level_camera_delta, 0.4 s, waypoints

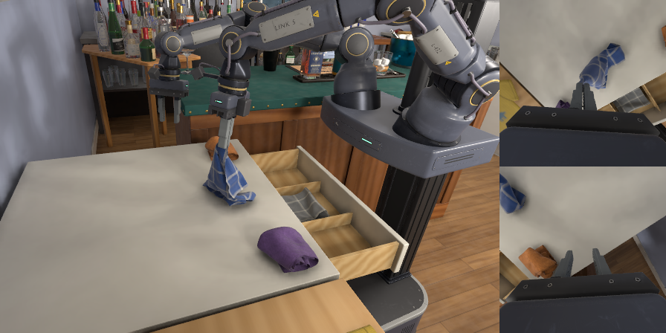R -239 383 974, -3 99 -15, -98 0 19, 37. L -47 330 698, -13 99 -9, 40 14 91, 2. Base. Camera 1301, 2 49 87, 100 -4 0

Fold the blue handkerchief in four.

R500500500 L486540465498500503501 B500500500
